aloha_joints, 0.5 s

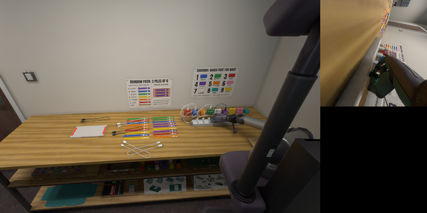R joints 59 104 75 85 -36 18 -143, 688 14 45, 87 12 -49, -12 99 2, 7, tips 18 31 107, 18 61 109, 7 45 63, -10 43 56, -22 42 51. Torso joints 722. Base. Camera -391 468 823, 85 2 -52, 2 -100 0
[1.023, 1.812, 1.308, 1.485, -0.632, 0.318, -2.501, 0.07, 0.018, 0.031, 0.107, 0.018, 0.061, 0.109, 0.007, 0.045, 0.063, -0.010, 0.043, 0.056, -0.022, 0.042, 0.051, 0.722, 0.000, 0.000, 0.000]

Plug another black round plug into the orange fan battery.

[1.022, 1.811, 1.307, 1.485, -0.631, 0.318, -2.500, 0.12, 0.017, 0.029, 0.106, 0.018, 0.067, 0.108, 0.007, 0.042, 0.070, -0.010, 0.039, 0.061, -0.022, 0.040, 0.055, 0.722, 0.000, 0.000, 0.000]
